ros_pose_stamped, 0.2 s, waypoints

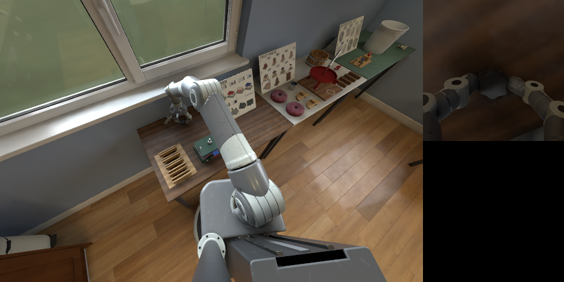R 695 306 769, 0 0 -100, 16 99 0, 36, tips 0 -31 175, 30 121 160, 0 28 177, -30 119 162. Base. Camera 8 151 1605, 51 -5 -86, -9 -100 0
pose: {position: {x: 0.6950, y: 0.3057, z: 0.7691}, orientation: {x: -0.079, y: -0.997, z: 0.000, w: 0.001}}
gripper: {position: 0.0358}
thumb: {thumb_x: 0.0000, thumb_y: -0.0311, thumb_z: 0.1752}
index: {index_x: 0.0303, index_y: 0.1207, index_z: 0.1605}
middle: {middle_x: 0.0000, middle_y: 0.0279, middle_z: 0.1774}
ring: {ring_x: -0.0303, ring_y: 0.1192, ring_z: 0.1620}
base: {forward: 0.0000, left: 0.0000, turn_left: 0.000}

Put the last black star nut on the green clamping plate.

pose: {position: {x: 0.6945, y: 0.3054, z: 0.7707}, orientation: {x: -0.081, y: -0.997, z: -0.002, w: -0.002}}
gripper: {position: 0.0208}
thumb: {thumb_x: 0.0000, thumb_y: -0.0053, thumb_z: 0.1658}
index: {index_x: 0.0303, index_y: 0.1129, index_z: 0.1663}
middle: {middle_x: 0.0000, middle_y: -0.0111, middle_z: 0.1594}
ring: {ring_x: -0.0303, ring_y: 0.1114, ring_z: 0.1681}
